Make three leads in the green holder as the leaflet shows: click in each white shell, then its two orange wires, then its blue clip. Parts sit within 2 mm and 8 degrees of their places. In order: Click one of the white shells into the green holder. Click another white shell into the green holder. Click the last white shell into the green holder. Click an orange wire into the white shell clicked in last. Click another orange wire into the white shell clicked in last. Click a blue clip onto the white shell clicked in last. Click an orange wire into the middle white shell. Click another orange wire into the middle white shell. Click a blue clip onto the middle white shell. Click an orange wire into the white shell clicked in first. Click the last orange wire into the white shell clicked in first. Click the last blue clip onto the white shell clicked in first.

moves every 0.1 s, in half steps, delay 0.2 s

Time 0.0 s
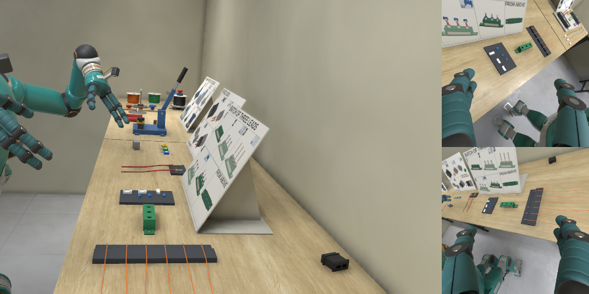C513 R421544435555560558548534419126t500425646i512574647m488574647e338563397 L421555570546567442456460419126t500575645i512426647m488426647e365563653

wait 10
R500496500 L500494500
R498482499e517500495 L500480500e496476502
R498466499501500498500e525494492 L498464499501500498500e487456503
R498454499e525480492 L498452499e486442501
R498446499e526468487 L497444500501500498500e487438500
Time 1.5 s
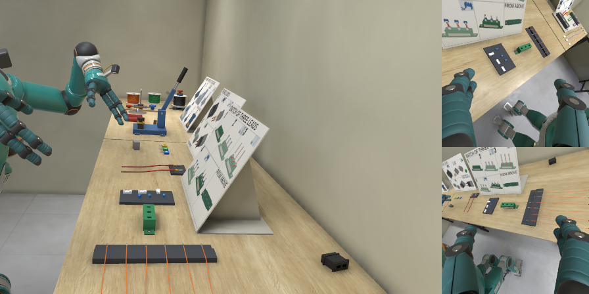C513 R421541435555560558548534419126t500425646i512574647m488574647e340562397 L421551570546567442456460419126t500575645i512426647m488426647e365561653

R498444499501500498500e526466487 L499442502e488438498
R500450500e522468489 L500448500e486442499
R500456500e518468491 L500456500e484448497
R499458502e518470491 L500458500e483450496
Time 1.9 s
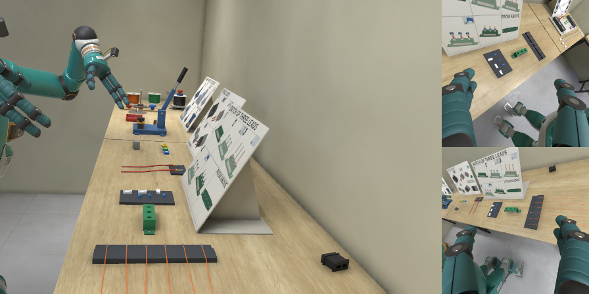C513 R421529435556558559549534420126t500425646i512574647m488574647e345556395 L421539569547567442456461419126t500575645i512426647m488426647e363548653

R500460500e519472492 L500460500e478450495
R500464500e522474492 L500466500e474454494
R503474500499502502500e521478494 L502478501e469460493
R504488501497500503500e524490496 L504496501499500502500e477478494
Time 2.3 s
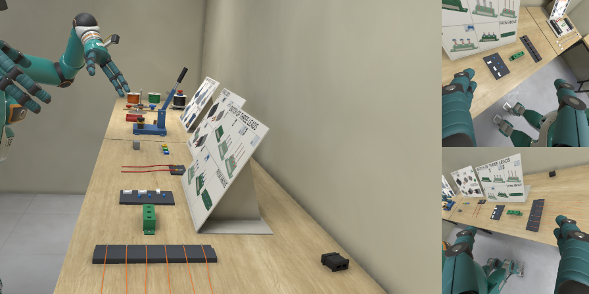C513 R421521435556558559549534420126t500425646i512574647m488574647e349550393 L421531569547567442456461419126t500575645i512426647m488426647e359536652

R503500503497500503500e521500499 L504506501497500503500
Re506502499
hold
L497494500
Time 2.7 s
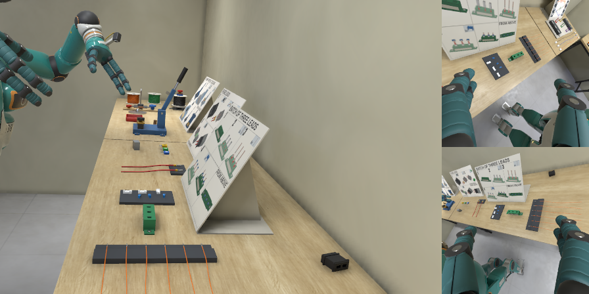C513 R422518436555560558548534419126t500425646i512574647m488574647e354547392 L422529570546567441456459420126t500575645i512426647m488426647e354531651

Rt500501500i500499500m500499500 Lt500499500i500501500m500501500
R500498500t500509500i500491500m500491500 L500498500t500491500i500509500m500509500
R500496500t500512500i500488500m500488500 L500496500t500488500i500512500m500512500
R500496500t500511500i500489500m500489500 L500494500t500489500i500511500m500511500
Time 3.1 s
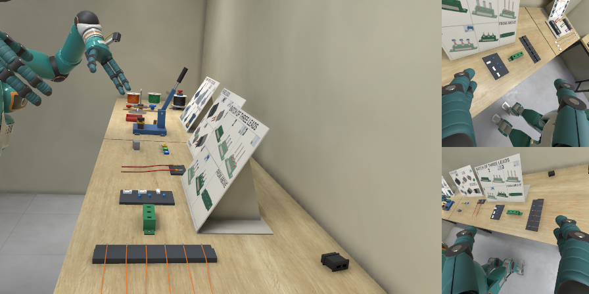C513 R421518435555560558548534419126t500425646i512573647m488573647e354547392 L421529570546567442456460420126t500575645i512426647m488426647e355532651

Rt500508499i500490499m500490499 Lt500492500i500511500m500511500
Rt500507500i500489500m500489500 Lt500493500i500511500m500511500
Rt500506500i500489500m500489500 L500500500t500494500i500511500m500511500
Rt500506500i500488500m500488500 Lt500494500i500511500m500511500
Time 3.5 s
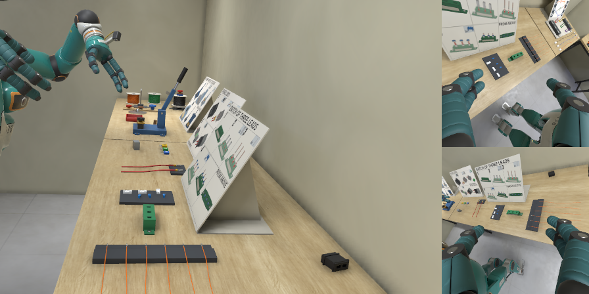C513 R421517435555560558548534419104t500438646i512560647m488560647e354547392 L421528570546567442456460420105t500562646i512440647m488440647e355531651

Rt500507500i500489500m500489500 Lt500494500i500511497m500511497
Rt500508500i500489500m500489500 L498498496t500493500i500511493m500511493
Rt500508500i500488500m500488500 L496496489497504500500t500492499i500512487m500512487e500496500
Rt500509500i500488500m500488500 L492494481492506501500t500491497i500512486m500512486e499496502
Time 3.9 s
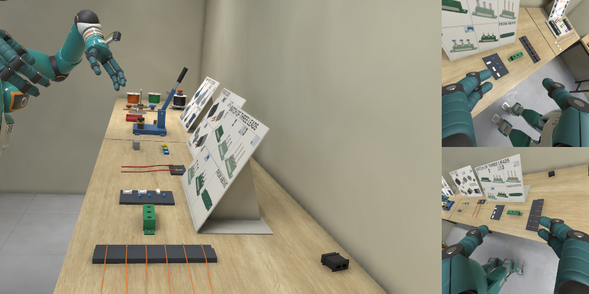C513 R421517435555560558548534419080t500447646i512545647m488545647e354547392 L421528570546567442456460420081t500554646i512456645m488456645e355531651

Rt500509500i500488500m500488500 L490490471487508500500t500491494i500511490m500511490e499498502
Rt500509500i500488500m500488500 L486486463483512502500t500491491i500511495m500511495e500500500
Rt500510500i500488500m500488500 L482478455477516502500t500489488i500510499m500510499e501498498
Rt500512500i500487500m500487500 L479474450472516503500t500489489i500512500m500512500e500498500
